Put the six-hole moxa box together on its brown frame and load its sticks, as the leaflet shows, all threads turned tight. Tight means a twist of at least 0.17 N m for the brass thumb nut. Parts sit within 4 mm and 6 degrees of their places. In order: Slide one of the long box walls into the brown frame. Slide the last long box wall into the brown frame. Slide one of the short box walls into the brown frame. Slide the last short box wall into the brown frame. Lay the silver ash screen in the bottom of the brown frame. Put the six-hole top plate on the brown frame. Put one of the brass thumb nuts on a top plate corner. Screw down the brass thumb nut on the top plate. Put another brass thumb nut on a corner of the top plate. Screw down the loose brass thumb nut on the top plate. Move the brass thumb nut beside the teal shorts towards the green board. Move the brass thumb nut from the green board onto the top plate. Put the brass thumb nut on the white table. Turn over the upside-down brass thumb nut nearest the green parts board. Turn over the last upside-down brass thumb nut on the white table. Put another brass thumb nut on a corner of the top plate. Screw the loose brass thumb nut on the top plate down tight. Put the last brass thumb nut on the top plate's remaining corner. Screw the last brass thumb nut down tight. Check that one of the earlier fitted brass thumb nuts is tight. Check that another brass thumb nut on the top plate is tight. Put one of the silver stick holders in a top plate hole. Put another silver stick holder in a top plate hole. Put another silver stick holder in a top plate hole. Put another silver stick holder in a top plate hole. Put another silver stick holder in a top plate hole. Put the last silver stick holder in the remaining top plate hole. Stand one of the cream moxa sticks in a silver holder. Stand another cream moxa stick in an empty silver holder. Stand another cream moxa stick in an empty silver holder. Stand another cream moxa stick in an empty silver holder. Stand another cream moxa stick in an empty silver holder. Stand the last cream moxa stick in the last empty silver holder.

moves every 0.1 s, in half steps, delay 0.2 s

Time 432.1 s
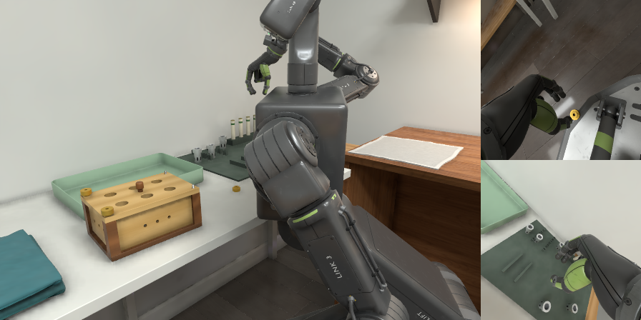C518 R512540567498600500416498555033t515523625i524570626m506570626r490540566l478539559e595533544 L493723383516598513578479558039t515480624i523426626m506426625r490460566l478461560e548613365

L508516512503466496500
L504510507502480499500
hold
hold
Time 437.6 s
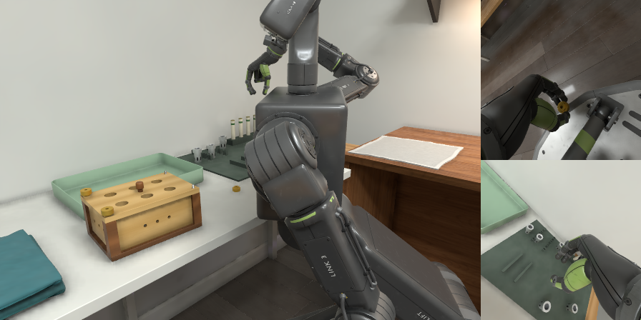C518 R512540567498600500416498555033t515523625i524570626m506570626r490540566l478539559e595533544 L497728386515597518563476574018t515471623i524437625m506437625r490457556l478458551e546616371

L484478486499536503500
L484478486497536504500
L484478486499536503500
L484476486499536503500
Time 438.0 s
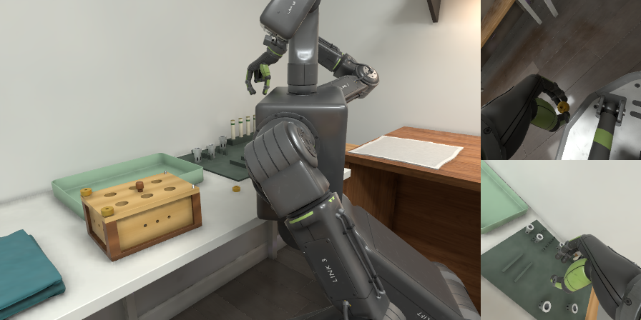C518 R512540567498600500416498555033t515523625i524570626m506570626r490540566l478539559e595533544 L494723383517598512582479554018t515471623i524437625m506437625r490457556l478458551e546613361

L484476486499536503500
L487478486499536503500
L491488491499536507500
L496496497500536509500
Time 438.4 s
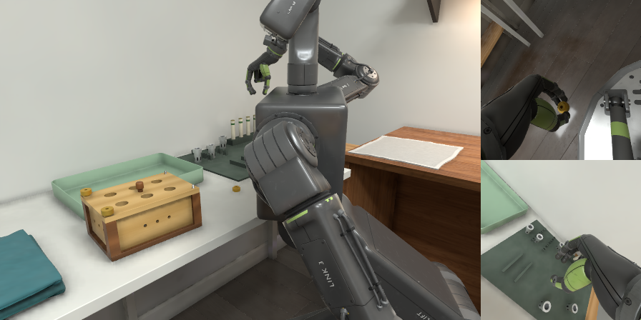C518 R512540567498600500416498555033t515523625i524570626m506570626r490540566l478539559e595533544 L491718379517598505594482529018t515471623i524437625m506437625r490457556l478458551e543609350

L503500501502536508500
L502498499502536508500e502490490
L500498500502536508500
L499500498503536510500
